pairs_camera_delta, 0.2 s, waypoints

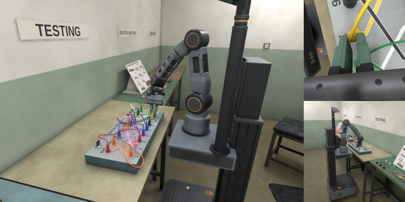R 6 68 1093, -15 98 -15, -97 -11 23, 11. Base. Camera 532, 2 -94 -34

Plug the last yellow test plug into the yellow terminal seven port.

position x=+0 y=+1 z=+1 rotation rx=-0.5 ry=+0.1 rz=-0.4 grip=-11 | base forward=+0 left=+0 turn_left=+0.0
